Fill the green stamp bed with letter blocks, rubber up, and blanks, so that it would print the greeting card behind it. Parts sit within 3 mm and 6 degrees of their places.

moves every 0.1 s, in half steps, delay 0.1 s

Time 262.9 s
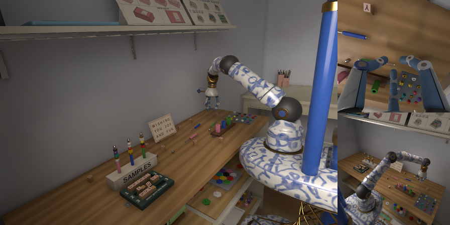C519 R567616601491600501581507559031t500477647i520512647m479511647e574538520

R551526593502504501500
R535526562
R515516533503502503500
R504506514
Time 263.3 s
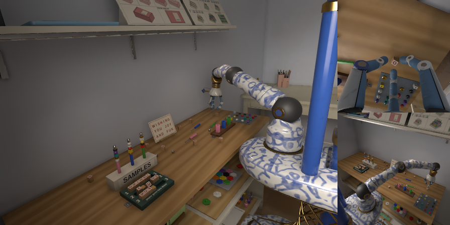C519 R575621615491600501582507557031t500477647i520512647m479511647e585552533

R500500503502500501500
hold
hold
hold
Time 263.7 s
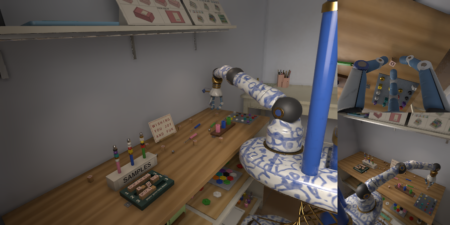C519 R575621615490599502582507557031t500477647i520512647m479511647e585552533

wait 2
R493490489500496500500t500502499i497498498m504498498
R484478472500490500500t500506498i492495497m508496497
R467468442500482500500t500502499i497498499m503499499
R452464416498476499500t500503499i495497499m504498499
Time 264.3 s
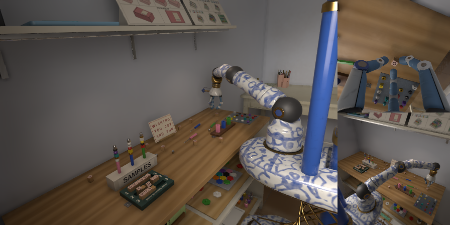C519 R573618612490599501579507561022t500480645i516509645m484509645e580544528

R443468395498472499500t500498502i503502502m497502502
R438476389498470499500t500498501
R438482386498468499500i504502501e461434412
R438486386497470497500
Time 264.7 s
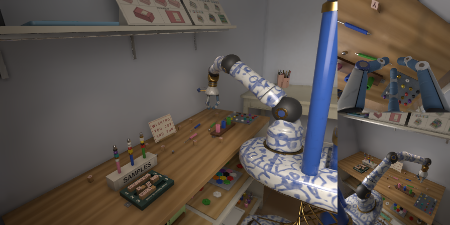C519 R561613591490599499565507576025t500479647i517510647m482510647e571528510

R438488386497470497500
R437490387497470497500
R437492387498470499500
R435494386498468499500
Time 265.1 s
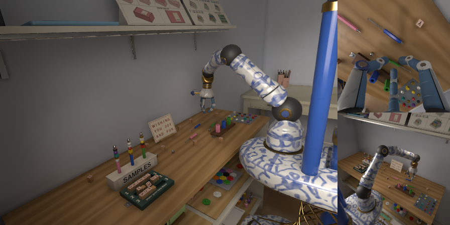C519 R548610567492600497547507588027t500478646i519511646m482511647e568517492

R438494386497468497500
R437494387497470497500
R437496387498470499500e501480434
R438496386498470499500e502484437
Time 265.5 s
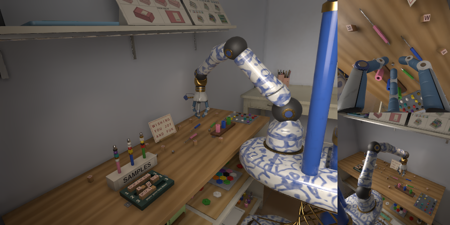C519 R534609544494600495526507596027t500478646i519511646m482511647e569511478

R438498386498470499500e501486444
R438498389498470499500
R438498389498470499500
R437500387498470499500
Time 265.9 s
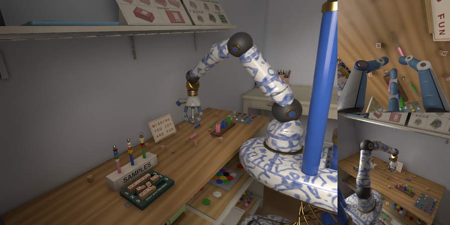C519 R521609520496600494505507600027t500478646i519511646m482511647e570508467

R437500387498470499500
R437500387498470499500
R438500386500470500500
R439502387500470500500
